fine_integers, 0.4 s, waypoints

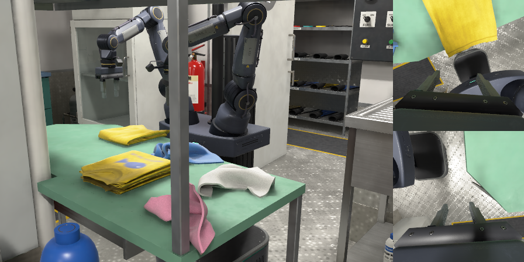R 369 -271 972, 0 0 -100, 100 0 0, 51. L 334 89 971, 0 0 -100, -43 -90 0, 89. Base. Camera 1364 1202 1267, -70 -67 -26, -69 72 0
36909,-27068,97157,22224,22133,31,5078,33429,8854,97122,-30637,6937,-4,8890,0,0,0

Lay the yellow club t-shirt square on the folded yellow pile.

36753,-26995,97235,22209,22117,37,5078,33276,8938,97156,-30643,6931,-12,8889,-9006,2246,-3
